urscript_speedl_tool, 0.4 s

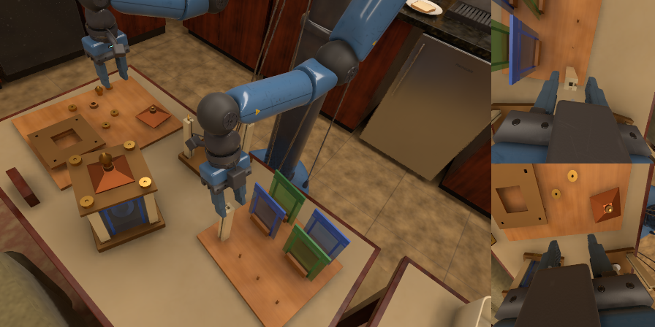R -291 543 707, 0 100 0, 66 0 75, 45. L 43 578 353, 19 95 -24, -77 0 -64, 44. Base. Camera 765, 10 77 63, 99 -13 0

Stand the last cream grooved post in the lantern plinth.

speedl(in_tool([0.000, 0.000, 0.000, 0.00, 0.00, 0.00]), a=5) # right
rq_move(132) # right
speedl(in_tool([-0.021, -0.001, 0.065, 0.00, 0.00, 0.00]), a=5) # left
rq_move(136) # left
set_base([0.000, 0.000, 0.000])
